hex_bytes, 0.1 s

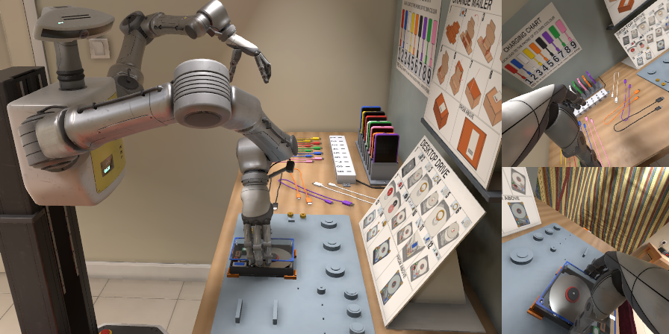R 21 604 965, 8 100 -3, -10 -2 -100, 97, tips 9 -7 134, 25 106 135, 6 106 135, -11 107 131. L -18 326 1559, 0 100 0, -100 0 9, 104, tips 9 10 133, 25 -112 135, 6 -113 135, -11 -113 131. Base. Camera 662, -1 38 92, 100 2 0

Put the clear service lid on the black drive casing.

7FD8088048257F88033348008008008008008008008008008007F1803800800800800800800000800800800800800800800800800800800800800800800
